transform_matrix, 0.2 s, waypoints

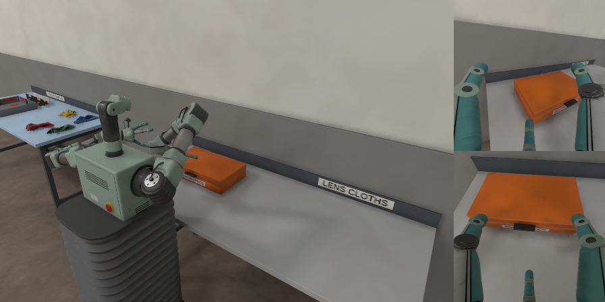R 478 107 198, 74 7 -67, -25 -90 -37, 142, tips 0 -82 147, 71 41 147, -71 41 146. L 518 421 270, 88 -47 -9, -34 -74 57, 142, tips 0 82 147, 71 -41 147, -71 -41 147. Base. Camera -557 -964 966, 72 54 -43, 60 -80 1
right matrix: 0.625 -0.247 0.740 0.478 -0.440 -0.895 0.072 0.107 0.645 -0.371 -0.669 0.198; gripper: 0.142; thumb: 0.000 -0.082 0.147; index: 0.071 0.041 0.147; middle: -0.071 0.041 0.146
left matrix: 0.338 -0.342 0.877 0.518 0.472 -0.744 -0.473 0.421 0.814 0.574 -0.089 0.270; gripper: 0.142; thumb: 0.000 0.082 0.147; index: 0.071 -0.041 0.147; middle: -0.071 -0.041 0.147
base: 0.000 0.000 0.000

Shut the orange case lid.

done
